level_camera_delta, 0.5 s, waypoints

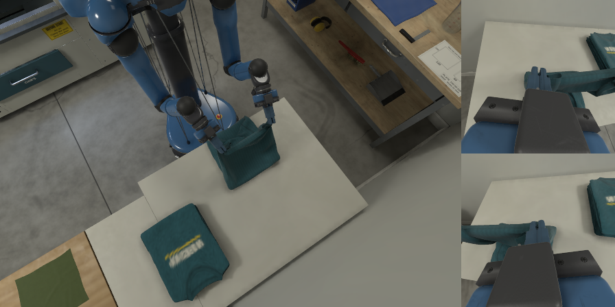R -36 984 326, 60 50 -63, -72 -1 -70, 4. L 174 983 454, 28 49 -82, -95 0 -32, 4. Base. Camera 1243, 0 95 30, 100 0 0

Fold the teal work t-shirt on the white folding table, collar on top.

R470541550492497492496 L471541551488504496496 B500500500
